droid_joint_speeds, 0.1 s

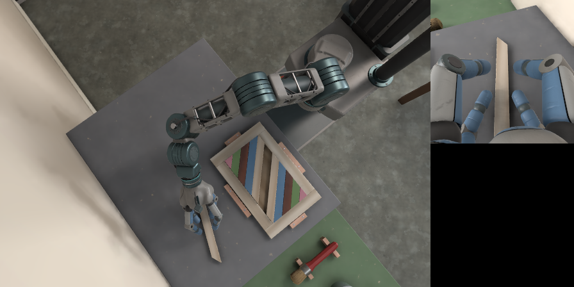R joints -25 43 59 62 -67 30 99, 754 180 914, 30 74 -60, 50 -66 -56, 53, tips 0 -36 158, 36 0 158, 0 36 158, -36 0 158. Torso joints 545. Base. Camera 682 138 1878, -11 -14 -98, -79 61 0

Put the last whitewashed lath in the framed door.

[-0.01, -0.01, 0.17, -0.01, 0.10, -0.08, -0.16, 0.67, 0.000, 0.000, 0.000, 0.000, 0.000, 0.000, 0.000, 0.000, 0.000, 0.000, 0.000, 0.000, -0.001, 0.000, 0.000, 0.00]
